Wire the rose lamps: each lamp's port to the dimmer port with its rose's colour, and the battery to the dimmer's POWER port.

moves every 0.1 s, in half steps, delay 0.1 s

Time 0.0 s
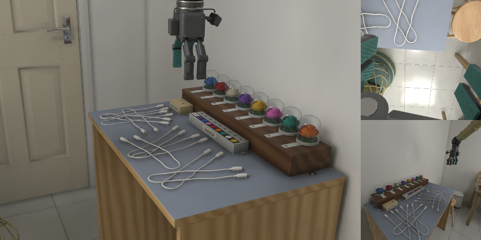C521 R506566508500600501523501403112e397459521

hold
R498496501
R498486501e500486500
R500472500e500470500
R500458500e500460500
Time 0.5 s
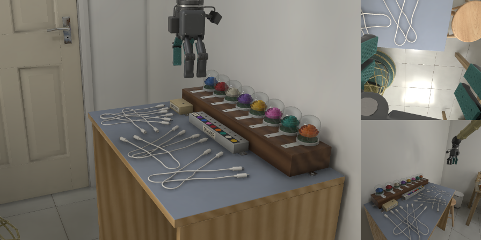C521 R506564508500600501523501403112e397458521

R498450501e497458500
R498450501e497458500
R498456501e500458500
R500456500e500458500
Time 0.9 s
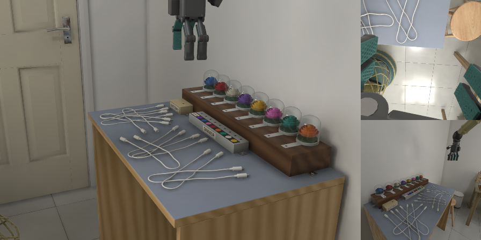C521 R506553508500600501523501403112e396449520

R501458502e500460500
R500458500e500460500
R498460501e500460500
R498462501e500460500
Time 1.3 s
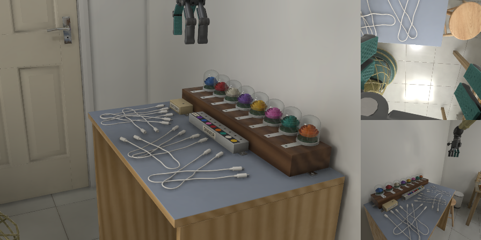C521 R506544508500600501523501403112e396440521

R500462500e500460500
R500460500e500460500
R500460500e500460500
R498464501e503462500
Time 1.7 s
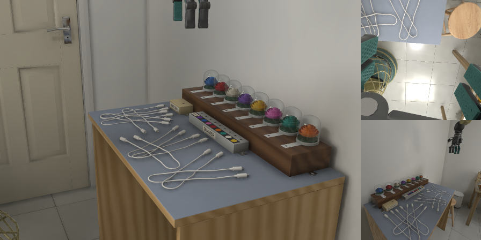C521 R506536508500600501523501403112e396431520

R498476501e506466501
R500490503
hold
R500500500
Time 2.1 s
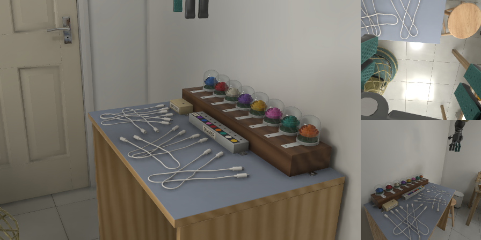C521 R506531508500600501523501403112e397425521

hold
hold
hold
R500504503
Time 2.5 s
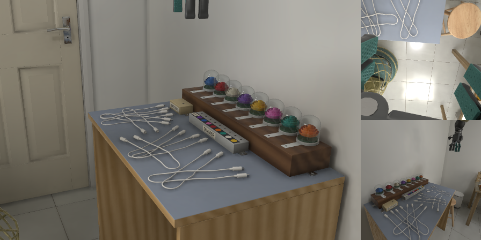C521 R506531508500600501523501403112e397425521

R496512508501498504500e508504494
R492526516502496509500e515510486
R490538523501496512500e522516480
R488550530501496514500e529520475
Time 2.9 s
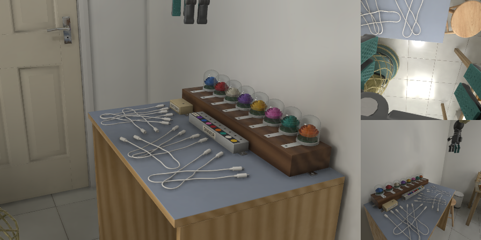C521 R505536510495600501525502403112e399426519

R483558536501494517500e537526469
R476564541502490522500e542534462
R475566545500490523500e545540457
R475568545500490523500e549544452
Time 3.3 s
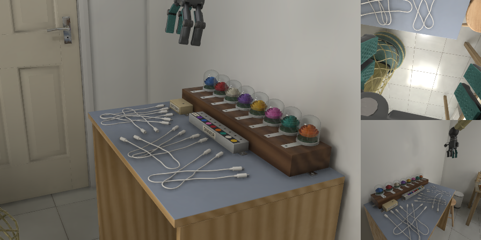C521 R501549519481598501530507405112e406432513

R472566545500488523500e551550448
R469562545500488523500e551556442
R470556543499488521500e550562438
R474548538499490518500e548566435
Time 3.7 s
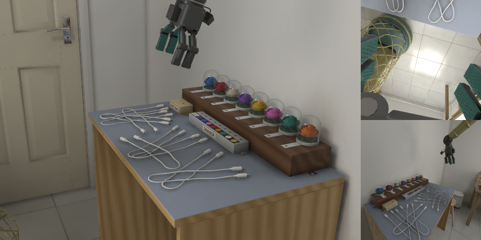C521 R495563529465594498537512408112e417442502

R477542533500490516500e544570433
R481534525497490512500e540572431
R486526518497492510500e534574430
R493520511498494507500e530574431
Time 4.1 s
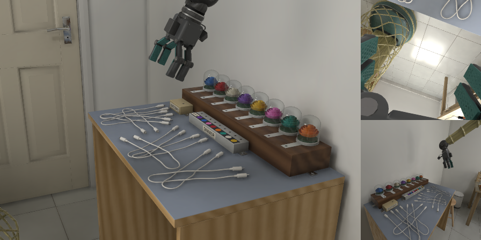C521 R490571535455589492543514411112e426457488

R500514503497496502500e523572432
R505506493496500498500e518570432
R509502485495502497500e512568435
R512498480495502497500e507564441
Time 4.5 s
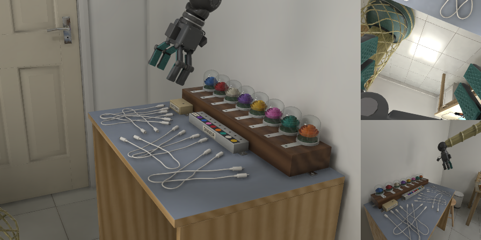C521 R491574535455588489544511411112e431473473

R514496476495504494500e504558446
R516494475495506494500e501556449
R515492470495508494500e499550453
R515492470495508494500e495538461
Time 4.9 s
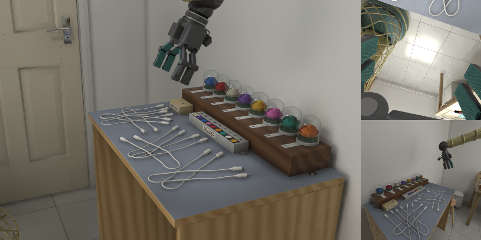C521 R494573530458590487542506409112e432486461

R513492475497506492500e494532467
R508492478496506495500e495526474
R506494482496504495500e497522480
R504496489498502497500e497514487
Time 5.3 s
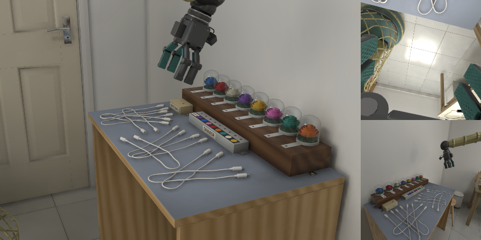C521 R497571523462591486537501407112e431493454

R502498496e498506494
hold
hold
R498500501
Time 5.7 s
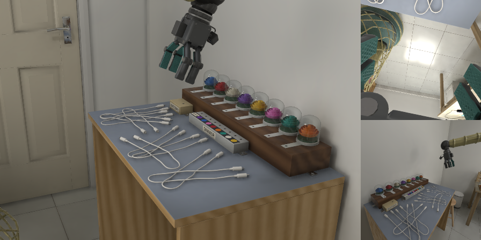C521 R498571522463592486536500407112e431495452

hold
B503500500
B514500500
B526500500
B533500500
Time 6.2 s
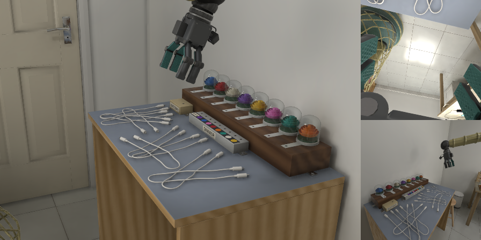C521 R499570522463592486536500407112e434495453

B532500501
B521500501
hold
hold
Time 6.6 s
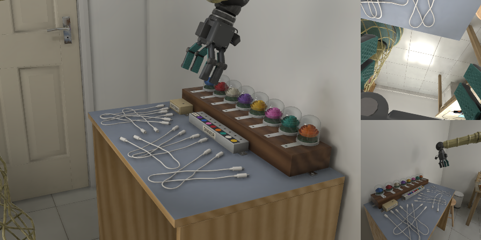C521 R513572525462591485536500407112e446495456

hold
hold
hold
hold
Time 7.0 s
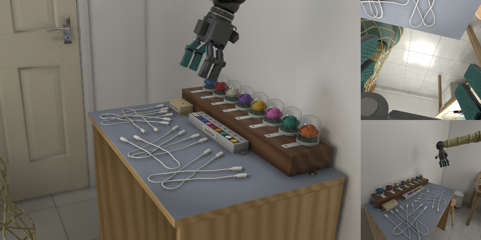C521 R512571526463592485536500407112e446495456

hold
hold
hold
hold
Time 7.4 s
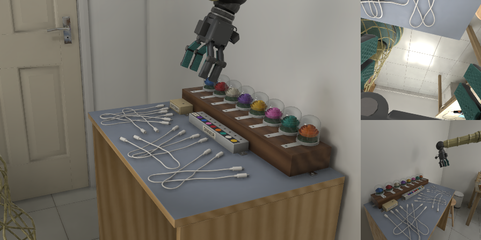C521 R512570525463592485536500407112e446495456

R491498517500502500500
R479496542500504500500
R464494574500506497500e510490523
R454494597500510497500e513490530
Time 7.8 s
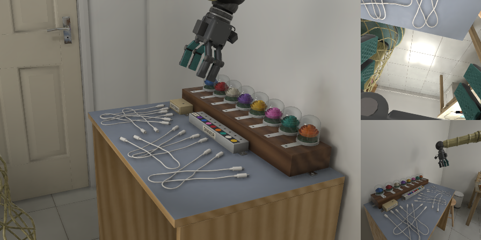C521 R511570529462592486535500406112e446494457

R448494609502512499500e516488540
R447494610502512499500e517486545
R446494613502512499500e518486549
R448494612502512499500e518484555
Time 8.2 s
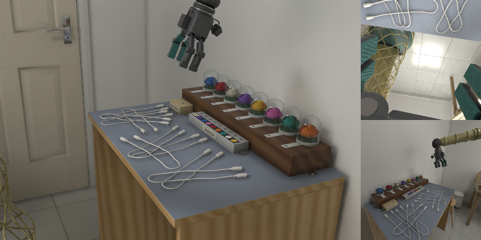C521 R502570549463592489528500404112e450491465

R446494613502512499500e517484558
R446494613502512499500e517484560
R447494610502512499500e516486563
R445494612502512499500e515486567
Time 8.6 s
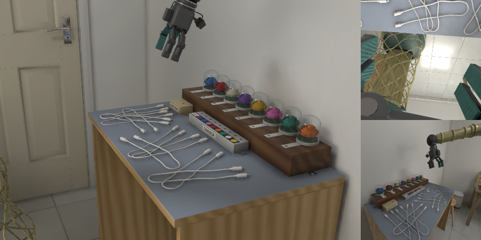C521 R489568576464593492519499402112e454488478

R448494612502512499500e514488570
R450494608503512498500e511486570
R456496596502512499500e508486565
R462496578502510499500e506490556
